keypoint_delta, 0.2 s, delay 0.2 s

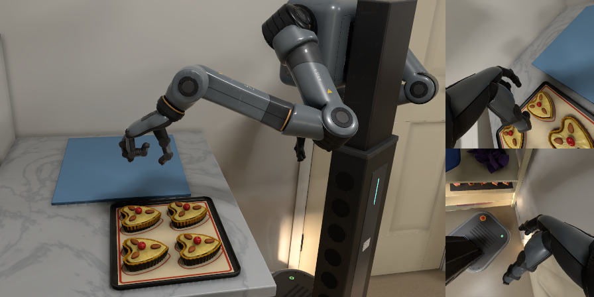R 365 650 1562, 37 84 -39, -75 52 41, 96, tips 17 -13 122, 29 106 123, 6 107 125, -18 107 121. L -164 440 974, 0 100 0, 100 0 0, 39, tips 17 -9 116, 27 -84 117, 6 -44 75, -13 -40 67. Base. Camera 1432, 1 38 92, 100 -4 0

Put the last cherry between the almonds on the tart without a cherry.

done
